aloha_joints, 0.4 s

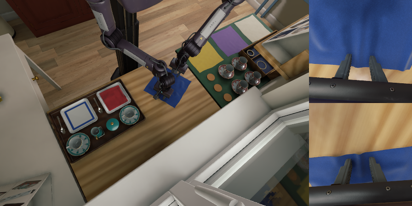R joints -1 -3 -23 84 27 -84 65, 422 -95 13, 0 0 -100, -94 -35 0, 35. L joints 72 21 -125 93 -49 -19 91, 351 94 13, 0 0 -100, -94 -35 0, 35. Torso joints 855. Base. Camera 630 -444 886, -21 30 -93, 62 78 12
[1.258, 0.370, -2.182, 1.630, -0.860, -0.333, 1.586, 0.32, -0.009, -0.052, -0.399, 1.470, 0.478, -1.463, 1.137, 0.32, 0.855, 0.000, 0.000, 0.000]

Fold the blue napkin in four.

[1.255, 0.369, -2.183, 1.626, -0.857, -0.331, 1.584, 0.27, -0.011, -0.052, -0.395, 1.468, 0.476, -1.461, 1.135, 0.28, 0.855, 0.000, 0.000, 0.000]
